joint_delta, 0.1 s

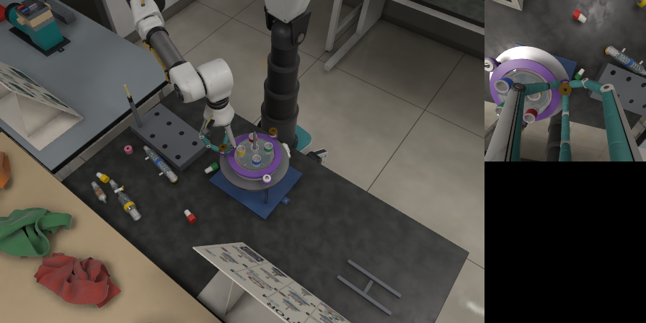R joints 78 3 -93 80 -102 84 -8, 444 161 175, 0 0 -100, -7 -100 0, 21, tips 0 -17 198, 14 7 199, -15 10 199. Torso joints 444. Base. Camera 861 740 1130, -37 -43 -82, -74 67 -2

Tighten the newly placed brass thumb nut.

R498499502501499501532485t500519493i470490487m525479487 B500500500
